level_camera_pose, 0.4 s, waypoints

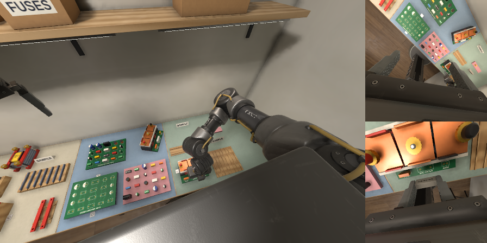R 80 712 178, 0 100 0, 97 0 26, 43. L -400 236 173, 0 100 0, 64 0 77, 110. Base. Head -20 52. Camera 795, 0 79 62, 100 0 0
R520678295500600500597500526043 L400559293500600500564500577110 B500500500 E500500

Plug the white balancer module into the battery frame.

R520684297500600500597500526033
